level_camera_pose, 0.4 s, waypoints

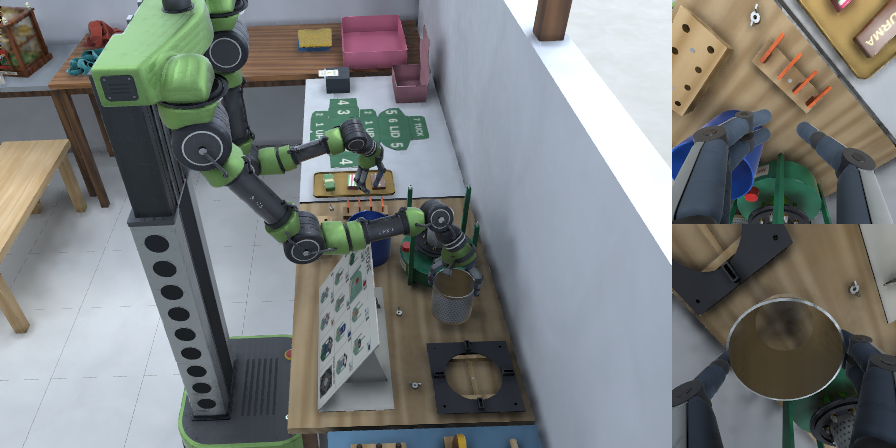R 282 1191 1122, 0 100 0, -89 0 45, 106, tips 0 -61 145, 12 62 147, -12 62 146. L 72 1177 1565, 0 100 0, 78 1 63, 28, tips 0 23 145, 12 -22 147, -12 -22 147. Base. Camera 1327, -2 65 76, 100 4 0
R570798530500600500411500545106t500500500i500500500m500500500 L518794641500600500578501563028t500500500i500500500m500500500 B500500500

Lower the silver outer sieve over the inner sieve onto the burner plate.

R568761549499600500411499545091t500519502i500483502m500484502 L518794641500600499578501563028
